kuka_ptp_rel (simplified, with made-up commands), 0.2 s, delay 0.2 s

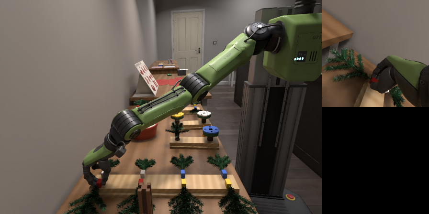R joints 41 45 31 -59 56, 484 -702 770, -2 -3 -100, 12 -99 3, 9, tips 15 36 124, 24 60 125, 6 60 126, -10 40 63. Torso joints 637. Base. Camera 899 -407 1170, -93 -18 -32, -18 98 -5

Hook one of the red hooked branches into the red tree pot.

PTP_REL {A1 0.06, A2 0.49, A3 1.85, A4 -2.28, A5 0.10}
GRIP(0.0)
SET_ring({ring_x 0.0, ring_y 1.0, ring_z -1.7})
